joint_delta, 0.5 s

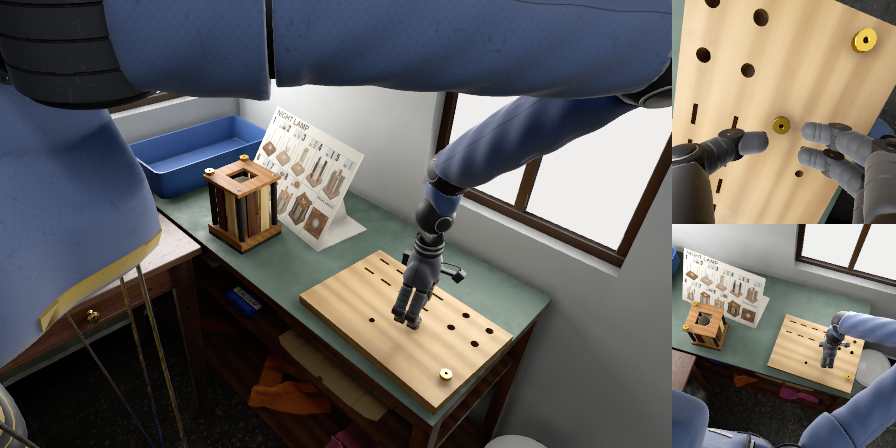R joints 92 51 -138 107 -45 -11 -41, 607 -403 835, 0 1 -100, -100 -3 0, 32, tips 0 -28 158, 15 27 160, -15 26 160. Torso joints 906. Camera -179 -670 1611, 70 44 -56, 56 -83 5

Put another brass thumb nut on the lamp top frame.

R474504524491494487493501t500499500i500500500m500500500 T501
